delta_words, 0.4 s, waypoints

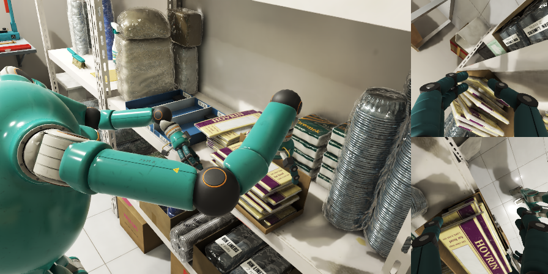R 206 546 719, 0 100 1, -97 0 -23, 126, tips 0 -76 145, 12 74 146, -12 74 146. L 8 673 957, 60 56 -58, 31 50 81, 34, tips 0 23 144, 12 -28 147, -12 -28 147. Base. Camera 1564, 3 50 87, 100 -5 0

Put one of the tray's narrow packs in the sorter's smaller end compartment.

R right 10 up 1 near 7 tipaway 0t500500500i500500501m500500500 L right 2 up 46 away 27 tipnear 18 ccw 14 tipleft 12 open 6t500506501i500500500m500500500 B500500500
